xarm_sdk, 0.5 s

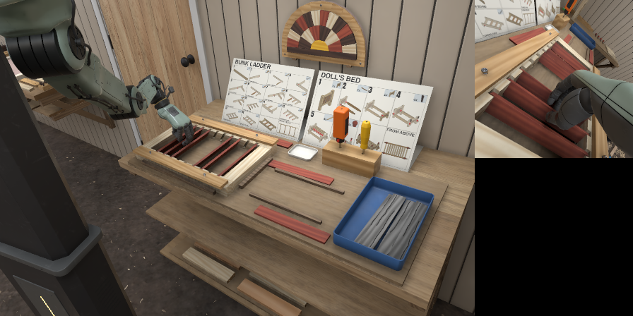R 654 169 876, 2 8 -100, -22 -97 -8, 13, tips 19 39 149, 31 74 150, 8 69 149, -13 52 68. Camera -413 -659 1642, 73 40 -56, 41 -91 -12
arm.set_servo_cartesian([653.6, 168.9, 875.5, -175.2, 0.0, -12.6])
arm.set_gripper_position(94)
arm.move_thumb(18.7, 39.4, 148.6)
arm.move_index(31.2, 73.6, 150.3)
arm.move_middle(8.0, 69.0, 149.2)
arm.move_ring(-13.5, 51.6, 67.6)

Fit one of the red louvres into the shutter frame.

arm.set_servo_cartesian([651.9, 165.0, 879.1, -175.2, 0.1, -12.7])
arm.set_gripper_position(177)
arm.move_thumb(19.6, 35.5, 148.5)
arm.move_index(31.2, 77.0, 150.3)
arm.move_middle(7.8, 85.5, 151.9)
arm.move_ring(-13.5, 49.6, 72.6)
